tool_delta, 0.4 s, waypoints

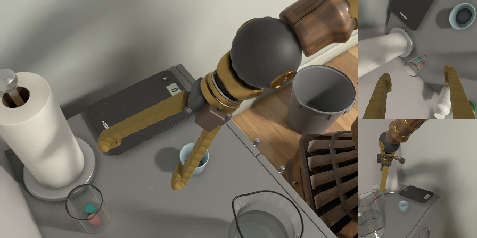R -74 618 313, -59 80 -11, 80 56 -22, 140. Camera 844, -1 83 55, 100 1 0

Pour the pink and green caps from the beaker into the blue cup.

R490488535494503534500
